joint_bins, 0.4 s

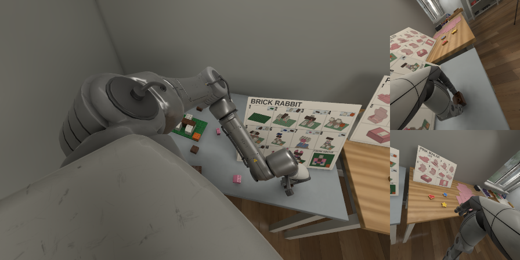R joints 23 47 -4 126 40 -100 34, 589 -383 354, 0 0 -100, 100 -2 0, 104, tips 9 -10 133, 25 112 135, 7 113 135, -11 113 131. L joints 51 36 -97 98 7 -49 85, 556 36 28, 0 1 -100, -89 46 0, 15, tips 15 -28 134, 16 -70 135, 7 -48 68, -11 -46 60. Torso joints 830. Base. Head 55 55. Camera 97 58 767, 33 47 -82, 82 -57 0

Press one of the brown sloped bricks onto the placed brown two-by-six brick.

128 128 128 128 128 128 128 255 128 128 128 128 128 128 128 128 128 128 128 128 136 156 117 155 125 150 112 1 128 128 128 128 128 128 128 128 128 128 128 128 127 128 128 128 128 128
